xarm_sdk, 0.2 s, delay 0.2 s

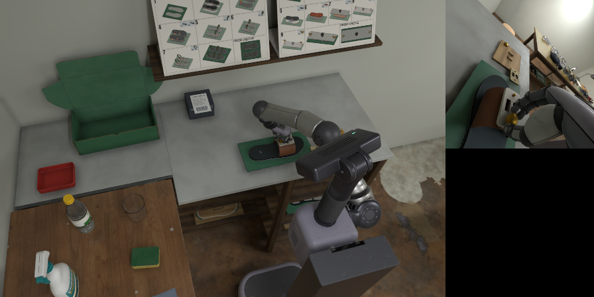R 492 -47 94, 0 0 -100, -42 -91 0, 17, tips 13 25 104, 20 55 105, 5 55 105, -8 36 47. Base. Camera -339 448 1274, 57 -17 -80, -26 -97 2
arm.set_servo_cartesian([492.1, -47.1, 93.5, -179.9, -0.2, -24.9])
arm.set_gripper_position(179)
arm.move_thumb(12.8, 25.3, 104.3)
arm.move_index(20.0, 55.2, 105.0)
arm.move_middle(4.9, 54.5, 104.7)
arm.move_ring(-8.3, 35.8, 47.2)
base.move(0.0, 0.0, 0.0)

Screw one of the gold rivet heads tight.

arm.set_servo_cartesian([490.6, -47.1, 95.8, -180.0, -0.3, 27.0])
arm.set_gripper_position(222)
arm.move_thumb(12.8, 22.6, 104.3)
arm.move_index(20.0, 55.6, 105.0)
arm.move_middle(4.9, 56.0, 104.7)
arm.move_ring(-8.3, 34.8, 51.2)
base.move(-0.1, -0.1, 0.0)
